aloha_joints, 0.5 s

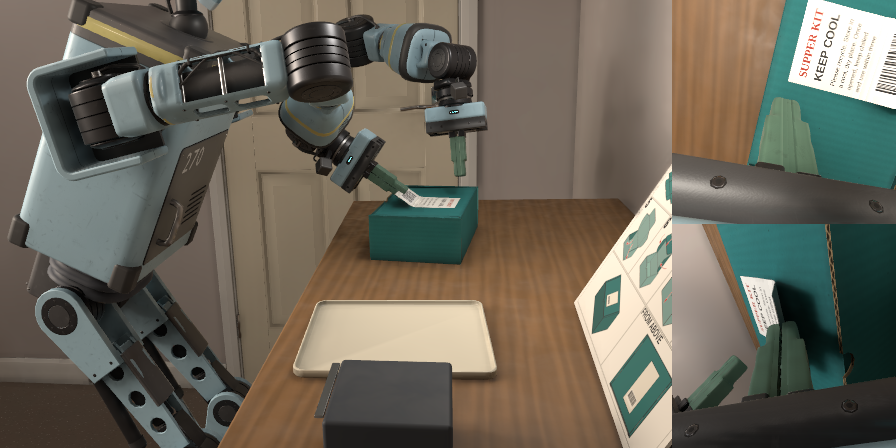R joints 127 3 -112 117 -135 97 38, 487 4 106, 82 -12 -57, -56 9 -82, 0. L joints 132 20 -111 76 119 -63 -49, 598 53 133, 7 -31 -95, -99 12 -11, 0. Torso joints 420. Base. Camera 584 -1270 390, -17 95 -26, 99 16 -5
[2.306, 0.344, -1.940, 1.324, 2.069, -1.102, -0.858, 0.00, 2.225, 0.057, -1.962, 2.041, -2.356, 1.700, 0.655, 0.00, 0.420, 0.000, 0.000, 0.000]

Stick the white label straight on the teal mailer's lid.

[2.294, 0.313, -1.936, 1.300, 2.069, -1.099, -0.857, 0.00, 2.224, 0.058, -1.959, 2.042, -2.352, 1.700, 0.652, 0.00, 0.420, 0.000, 0.000, 0.000]
